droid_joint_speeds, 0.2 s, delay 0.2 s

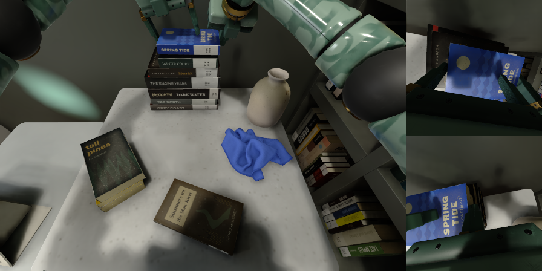R joints 109 -3 -65 47 85 -91 64, 756 35 977, 55 22 -81, 22 -97 -11, 0. L joints 121 18 -87 45 130 -102 66, 741 167 991, 26 -21 -94, 9 -97 24, 110. Torso joints 166. Base. Head 9 52. Camera 225 11 1189, 61 9 -78, 15 -99 0

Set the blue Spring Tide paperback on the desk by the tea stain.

[0.01, 0.00, 0.01, -0.01, 0.01, -0.02, 0.00, 1.00, 0.01, 0.02, 0.00, 0.05, 0.00, -0.01, 0.04, 0.00, 0.000, 0.000, 0.000, 0.00, 0.00, 0.00]
